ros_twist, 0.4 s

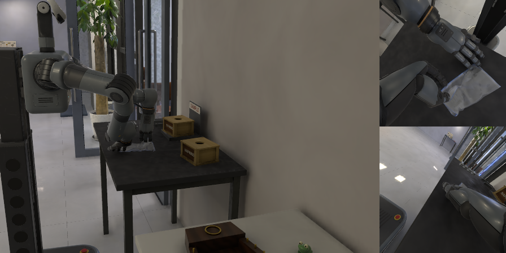R 339 6 807, -8 4 -100, -4 100 5, 28, tips 58 103 74, 33 143 96, 6 153 101, -22 144 97. L 476 81 905, 7 59 -80, 18 78 59, 17, tips 17 -30 124, 25 -63 125, 6 -64 125, -14 -63 121. Base. Camera 241 -1732 1460, 24 93 -26, 97 -25 2

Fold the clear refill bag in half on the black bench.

right_twist: {linear: {x: 0.000, y: 0.000, z: 0.000}, angular: {x: 0.00, y: 0.00, z: 0.00}}
right_gripper: {position: 0.027}
right_thumb: {thumb_x: 0.000, thumb_y: 0.000, thumb_z: 0.000}
right_index: {index_x: 0.000, index_y: 0.000, index_z: 0.000}
right_middle: {middle_x: 0.000, middle_y: 0.000, middle_z: 0.000}
right_ring: {ring_x: 0.000, ring_y: 0.000, ring_z: 0.000}
left_twist: {linear: {x: 0.018, y: 0.028, z: 0.003}, angular: {x: -0.03, y: 0.10, z: 0.22}}
left_gripper: {position: 0.017}
left_thumb: {thumb_x: 0.000, thumb_y: 0.000, thumb_z: 0.000}
left_index: {index_x: 0.000, index_y: 0.000, index_z: 0.000}
left_middle: {middle_x: 0.000, middle_y: 0.000, middle_z: 0.000}
left_ring: {ring_x: 0.000, ring_y: 0.000, ring_z: 0.000}
cmd_vel: {linear: {x: 0.000, y: 0.000}, angular: {z: 0.000}}
